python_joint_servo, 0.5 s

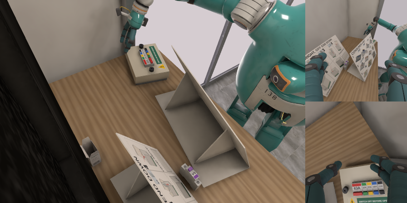R joints -39 59 64 118 76 -85 130, 225 -630 160, 39 -17 -91, -72 -67 -18, 65, tips 0 -41 146, 12 40 147, -12 40 147. L joints 69 49 -4 93 -60 92 -123, 452 117 413, -9 -91 -40, -100 10 0, 126, tips 0 75 145, 12 -74 147, -12 -74 147. Torso joints 470. Base. Camera 818 -150 739, -55 -30 -78, -55 83 7
right.servo_j([-0.675, 1.037, 1.121, 2.054, 1.334, -1.484, 2.268])
right.gripper.move(0.065)
right.move_thumb(0.000, -0.041, 0.146)
right.move_index(0.012, 0.040, 0.147)
right.move_middle(-0.012, 0.040, 0.147)
left.servo_j([1.203, 0.853, -0.072, 1.621, -1.051, 1.598, -2.152])
left.gripper.move(0.126)
left.move_thumb(0.000, 0.075, 0.145)
left.move_index(0.012, -0.074, 0.147)
left.move_middle(-0.012, -0.074, 0.147)
torso.move(0.470)
base.move(0.000, 0.000, 0.000)

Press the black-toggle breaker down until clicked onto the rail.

right.servo_j([-0.560, 0.842, 1.048, 2.129, 1.289, -1.103, 1.663])
right.move_thumb(0.000, -0.042, 0.146)
right.move_middle(-0.012, 0.041, 0.147)
left.servo_j([1.204, 0.854, -0.071, 1.623, -1.051, 1.598, -2.151])
